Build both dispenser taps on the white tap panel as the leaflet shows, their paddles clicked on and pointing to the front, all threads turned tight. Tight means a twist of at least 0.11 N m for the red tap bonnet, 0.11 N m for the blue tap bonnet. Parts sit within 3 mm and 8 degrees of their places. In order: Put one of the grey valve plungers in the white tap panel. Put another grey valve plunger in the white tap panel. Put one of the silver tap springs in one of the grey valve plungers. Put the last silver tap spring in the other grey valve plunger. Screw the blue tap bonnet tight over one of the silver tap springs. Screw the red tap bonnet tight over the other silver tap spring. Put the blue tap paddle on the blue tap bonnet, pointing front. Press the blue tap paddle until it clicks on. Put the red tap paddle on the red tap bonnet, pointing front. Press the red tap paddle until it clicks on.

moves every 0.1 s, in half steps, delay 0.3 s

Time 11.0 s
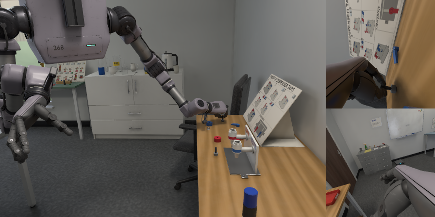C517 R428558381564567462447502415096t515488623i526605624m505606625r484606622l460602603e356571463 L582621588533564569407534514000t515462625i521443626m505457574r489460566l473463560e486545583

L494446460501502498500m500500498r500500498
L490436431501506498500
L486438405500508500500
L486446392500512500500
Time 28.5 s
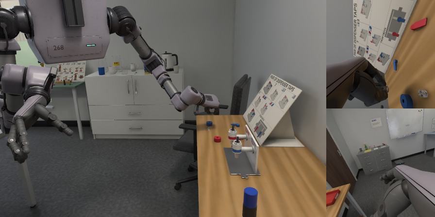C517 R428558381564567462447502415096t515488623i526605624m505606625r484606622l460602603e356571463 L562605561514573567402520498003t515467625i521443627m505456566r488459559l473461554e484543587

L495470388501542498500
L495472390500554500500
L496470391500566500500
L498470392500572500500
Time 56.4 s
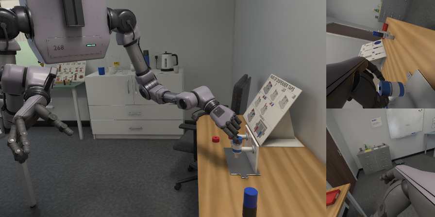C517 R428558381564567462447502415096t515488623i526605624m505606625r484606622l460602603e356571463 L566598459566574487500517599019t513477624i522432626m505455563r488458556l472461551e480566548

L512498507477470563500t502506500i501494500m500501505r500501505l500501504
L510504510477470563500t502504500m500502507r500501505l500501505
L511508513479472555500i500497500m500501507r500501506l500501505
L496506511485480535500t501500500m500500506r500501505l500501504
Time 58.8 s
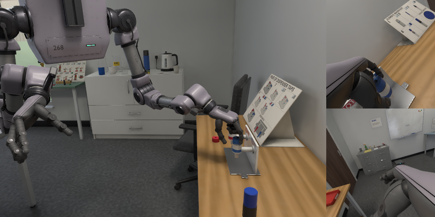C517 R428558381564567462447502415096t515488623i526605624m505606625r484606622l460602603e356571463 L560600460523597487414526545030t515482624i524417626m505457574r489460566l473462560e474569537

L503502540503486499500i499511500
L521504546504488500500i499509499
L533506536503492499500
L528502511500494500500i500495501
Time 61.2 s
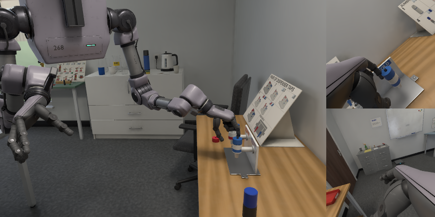C517 R428558382564567462447502415096t515488623i526605624m505606625r484606622l460602603e356571463 L561601468524597493407525526029t515483624i523420626m505457574r489460566l473462560e471570539

L491500458500458500500i499504499
L482500463500452500500i499505500
L474502468500450500500i499506500
L471502477500450500500i499507500
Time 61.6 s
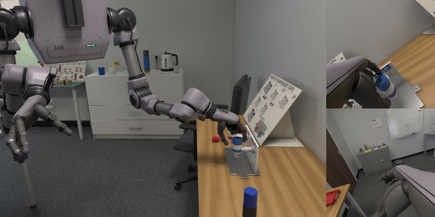C517 R428558381564567462447502415096t515488623i526605624m505606625r484606622l460602603e356571463 L563601460525597499403525503030t515482624i524418625m505457574r489460566l473462560e471570523

L469502490502450501500i499510500
L472504505503452499500i499511500
L480506523503454499500i499509499
L494506531502460501500
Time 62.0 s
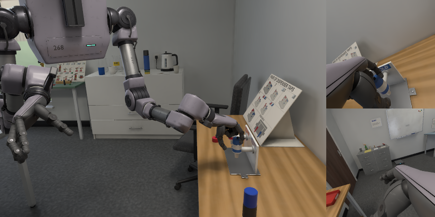C517 R429558381564567461447502415096t515488623i526605624m505606625r484606622l460602603e356571463 L558601453524597507409525467030t515482624i524419626m505457574r489460566l473462560e469567505

L509502525501468503500i500497500
L520502522501476503500i500493501
L529502525502486501500i501489502
L540502527500494500500i501485503
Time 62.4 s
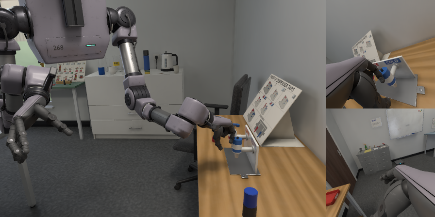C517 R428558381564567462447502415096t515488623i526605624m505606625r484606622l460602603e356571463 L554601457521596515423526441022t515483624i522435624m505457574r489460566l473462560e470564497

L547500522i502482503
L543498501i501488501
L529498489496500507500t500496500i500503500
L518492492481500522500t500493500i499505499
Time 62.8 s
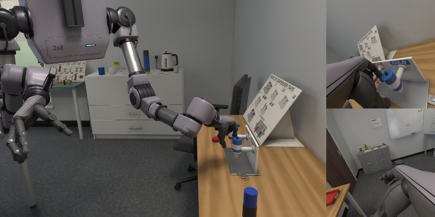C517 R428558381564567462447502415096t515488623i526605624m505606625r484606622l460602603e356571463 L560601462520596518430527434026t515482624i523426626m505457574r489460566l473462560e476563497

L514486499472500530500t500494500
L509490500478502524500t500496500i499505500
L503496499488508514500t500501500i499505500
L500500500494524506500
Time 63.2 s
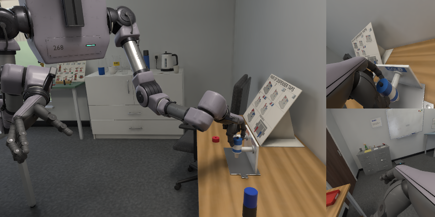C517 R428558381564567462447502415096t515488623i526605624m505606625r484606622l460602603e356571463 L565600461509599508428513432022t515478624i523425626m505457574r489460566l473462560e483561496

L502500501499546502500i500506500
L502502501500568500500i499505500
L502502501500582500500i500505500
L502502501500588500500t501495499i500504498
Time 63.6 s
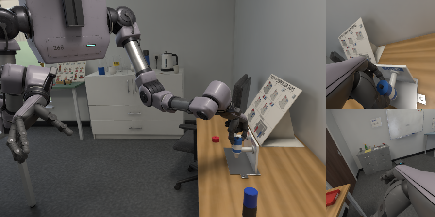C517 R428558381564567462447502415096t515488623i526605624m505606625r484606622l460602603e356571463 L566599460500600500418500442020t515479625i523430626m505457574r489460566l473462560e486561500

L503500499498586499500t501490498i499508497m500500498r500500498l500500498
L501500498497588501500t501486497i499512496m500500497r500500497
L501500498497584501500m500500497l500500497
L502498496498568499500i499513497m500500497r500500497
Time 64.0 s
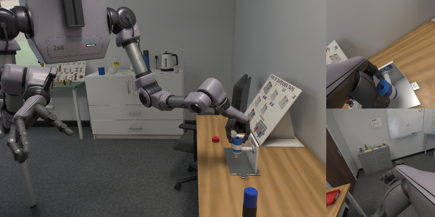C517 R428558381564567462447502415096t515488623i526605624m505606625r484606622l460602603e356571463 L566600460500600501400500500018t515478624i522433626m505457574r489460566l473462560e483566514

L501498498498550499500m500500497r500500497l500500498
L501498498499524502500m500500497l500500498
L499500497499508502500m500500497r500500497l500500498
hold
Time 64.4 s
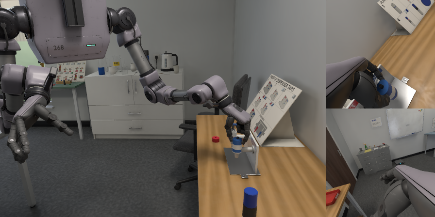C517 R428558381564567462447502415096t515488623i526605624m505606625r484606622l460602603e356571463 L567600460501600501415500553017t516477624i522433625m505457570r489460562l473462557e488565529

Lt498488497i499512496m500500497r500499497l500499498
L498500499500506500500t499484496i499516494m500500497l500499498
L499500497500524500500t499476493i498523491l500499498
L499500497499544502500t500475493i498524491m500499498r500499499l500499498
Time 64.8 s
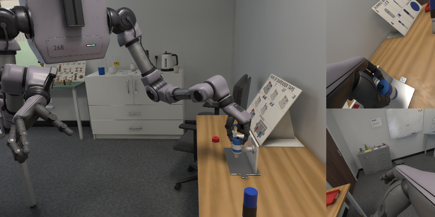C517 R428558381564567462447502415096t515488623i526605624m505606625r484606622l460602603e356571463 L567600460500600500419500559017t517477624i522433626m505457567r489460559l473462554e490565532

L501500498499564502500i498524491r500499499
L499500497500572500500l500499499
L504498500500564500500t498474492m500499499r500499499l500499499
L504500500500548500500
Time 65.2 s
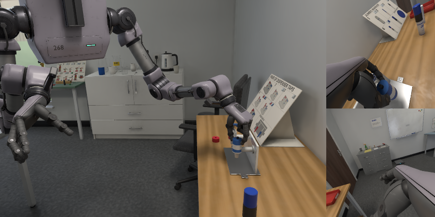C517 R428558381564567462447502415096t515488623i526605624m505606625r484606622l460602603e356571463 L567600459500600500435500576017t517477624i522434625m505456564r488458557l472461552e494563535

L502500501499524502500
hold
L505498503500502500500
hold
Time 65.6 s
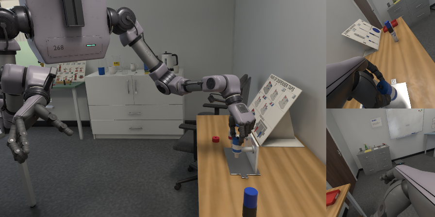C517 R428558381564567462447502415096t515488623i526605624m505606625r484606622l460602603e356571463 L566600459500600500471500596017t518477624i522435625m505455563r488457556l472460551e502558538

Lt497483496i499515495
Lt499496499i500504499
L506496501t500501500i500499500
hold
L504492502501500498500i500501500
L500478504501498498500i500501500
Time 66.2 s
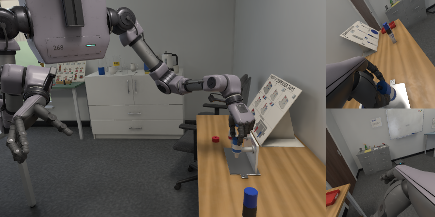C517 R428558381564567462447502415096t515488623i526605624m505606625r484606622l460602603e356571463 L566600459500600499472500596017t517477624i522434625m505455563r488457556l472460551e503557539

L493468512500494496500t500502500i500499500
L481466531501490489500t499506500i500494500m500501503r500501502l500501502
L467474552504482484500i501492500m500501506r500502506l500501504
L452490574506470476500t498504500r500503507l500501504
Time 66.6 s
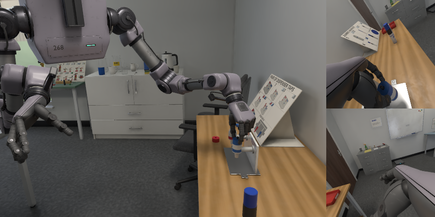C517 R428558381564567462447502415096t515488623i526605624m505606625r484606622l460602603e356571463 L567597459501600500472501596020t517478624i522431626m505455563r488457556l472460551e504557539

L447508587506462469500m500500506r500502506l500501505
L454522591510458465500m500500506r500501505l500501504
L465536593514456462500r500500503l500501504
L476548589519454460500
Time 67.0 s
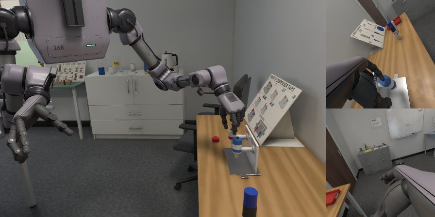C517 R429558381564567462447503415096t515488623i526605624m505606625r484606622l460602603e356571463 L561592470513599504459502591028t516484624i523425626m505456568r489459561l472461554e497556556

L483558593523452462500l500501502
L488564592526456466500
L495568588524462472500
L502568579519470478500m500501501
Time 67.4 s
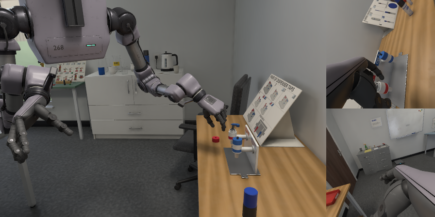C517 R428558381564567462447502415096t515488623i526605624m505606625r484606622l460602603e356571463 L554598491536591521433510573029t515484624i523424626m505456573r489460565l473462559e473562565

L508562564512480486500
L511546542
L512530525503498499500
L508514511
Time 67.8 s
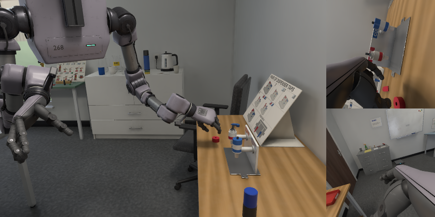C517 R428558381564567462447502415096t515488623i526605624m505606625r484606622l460602603e356571463 L553612511544577546417516553029t515484624i523424626m505456574r489460566l473463560e462564565

hold
hold
hold
L503508504
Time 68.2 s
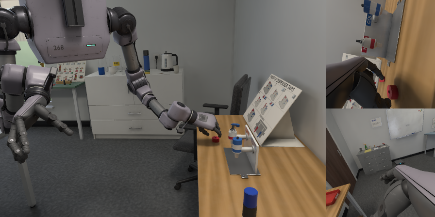C517 R428558381564567462447502415096t515488623i526605624m505606625r484606622l460602603e356571463 L555619518544574550415516551028t515484624i523424626m505457575r489460566l473463560e463563566

L507518508
L509522512
L511522513
L509520512
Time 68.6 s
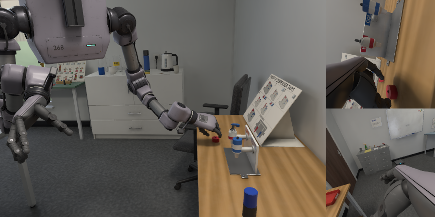C517 R428558381564567462447502415096t515488623i526605624m505606625r484606622l460602603e356571463 L556620518544574550415516551028t515484624i523424626m505457575r489460566l473463560e463563566

L508518511t500498500i500502500
L505512507t500495500i500505500
L503506504
L502502501t500495500i500505500
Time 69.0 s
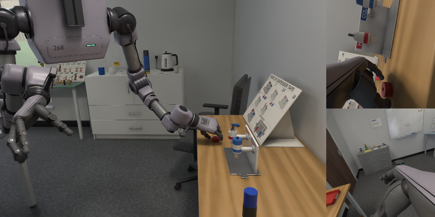C517 R428558381564567462447502415096t515488623i526605624m505606625r484606622l460602603e356571463 L558625521544574550415516551028t515484624i523424626m505457575r489460566l473463560e465563566

Lt500496500i500505500
Lt500496500i500505500
Lt500496500i500505500
Lt500498499i500503499
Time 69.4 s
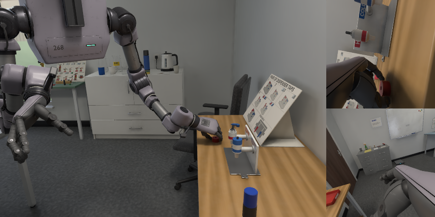C517 R428558381564567462447502415096t515488623i526605624m505606625r484606622l460602603e356571463 L558626522544574550415516551021t515479624i523429626m505457575r489460566l473463560e466563566

Lt501491498i499509497m500500498r500500499l500500498
L500498500t502485496i499515495m500500497r500500497
L501482498t502482496i499516495m500500497l500500497
L503462495501498498500m500500497r500500497
L507436483501490498500m500500497r500500497l500500498
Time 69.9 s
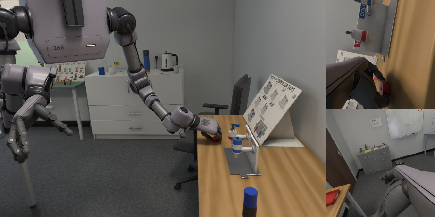C517 R428558381564567462447502415096t515488623i526605624m505606625r484606622l460602603e356571463 L558626522544574550415516551017t515477624i522433625m505457574r489460565l473463559e466563566

L514416467500480500500i499516495m500500497l500500498
L523410442500468500500m500500497r500500497l500500498
L530406425500458500500
L530410416502456501500m500500497r500499497l500499498
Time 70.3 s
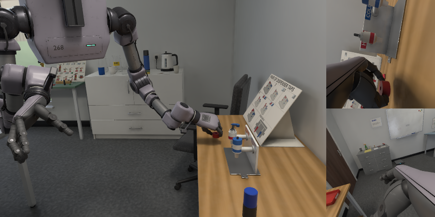C517 R428558381564567462447502415096t515488623i526605624m505606625r484606622l460602603e356571463 L559617520543574552414517548016t514476624i522433625m505457570r489460562l473463556e467563566

L528414415502456501500
L527422417500462500500m500500497r500499498l500499498
L524440427500474500500
L516470447502486501500t504484496m500499498r500499499l500499498
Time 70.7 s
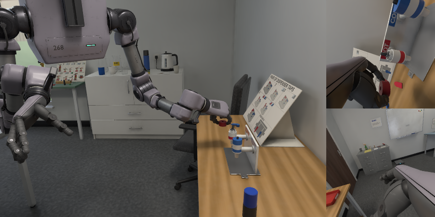C517 R428558381564567462447502415096t515488623i526605624m505606625r484606622l460602603e356571463 L564598506527574561404517523016t514476624i522433625m505457567r489460559l473462554e474569544

L511500463503494499500
L504524480
L502532492
L501520498
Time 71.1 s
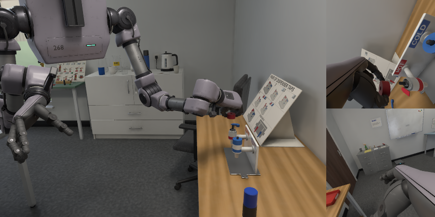C517 R429558381564567462447502415096t515488623i526605624m505606625r484606622l460602603e356571463 L569585491514575565401516502016t514476624i522433625m505457564r488459557l473461552e483567518

hold
hold
L501508498497500501500
L501514498
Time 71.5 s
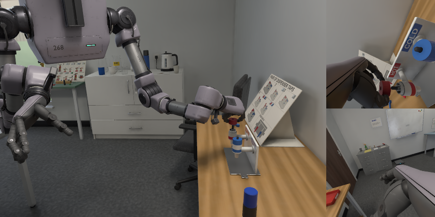C517 R428558381564567462447502415096t515488623i526605624m505606625r484606622l460602603e356571463 L569590488513574566401517501016t515476624i522433625m505456563r488458556l472461551e483566515

L501520498497500501500
L501524498
L500522500
L500520500
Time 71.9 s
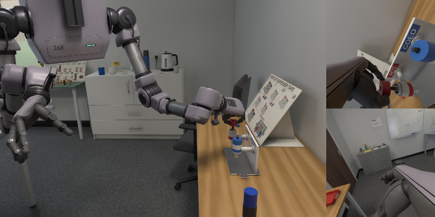C517 R428558381564567462447502415096t515488623i526605624m505606625r484606622l460602603e356571463 L569592488513575565401516501016t515476624i522433625m505456563r488458556l472461551e483566515

L500516500
L500512500500504500500
L497506501500522500500
L496504500500542500500
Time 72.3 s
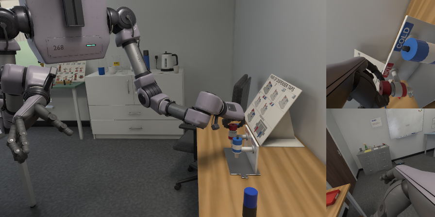C517 R428558381564567462447502415096t515488623i526605624m505606625r484606622l460602603e356571463 L569597487513575565401516501016t515476624i522433625m505456563r488458556l472461551e482566515

L494504503500564500500
L493504505500580500500
L493504508498588499500
L494504506500586500500t503487497i499511497m500499499r500499500l500499500
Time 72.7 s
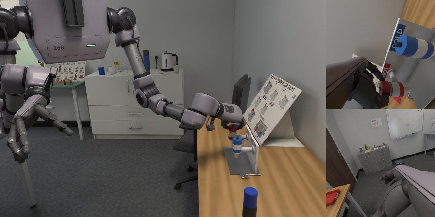C517 R428558381564567462447502415096t515488623i526605624m505606625r484606622l460602603e356571463 L569598488523575562403516517016t514476624i522434625m505456563r488458556l472461551e479568521

L496502507500574500500t501495499i500504499m500499500
L497502505497556501500t500501500i500499500m500501500r500501500l500501500
L499502502497532501500m500501501r500501500l500501500
L500500500496508503500i500499500
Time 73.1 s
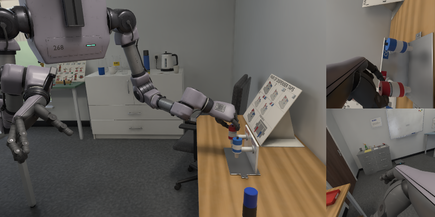C517 R428558381564567462447503415096t515488623i526605624m505606625r484606622l460602603e356571463 L569598488555574537431516570017t514477624i522434625m505456563r488458556l472461551e474568548

L502498501481486514500t500501500i500499500
L506496506462472527500t500502500i500497500
L507496508449462534500t501505500i501494500m500500503r500501503l500500502
L505500512444456540500t502505500i501494500m500500506r500501505l500501505
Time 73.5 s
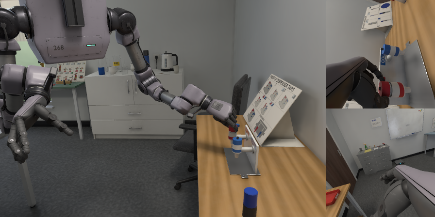C517 R428558381564567462447502415096t515488623i526605624m505606625r484606622l460602603e356571463 L569598488562575521451517585019t513479624i522433625m505456564r488458556l473461551e477563561

L501506514448458537500t501502500i500495500m500500506r500502506l500501506
L499506515456464530500t501500500m500500506r500501506l500501505
L485506503472478519500m500500505r500500505l500500504
L472502489490492506500l500500502
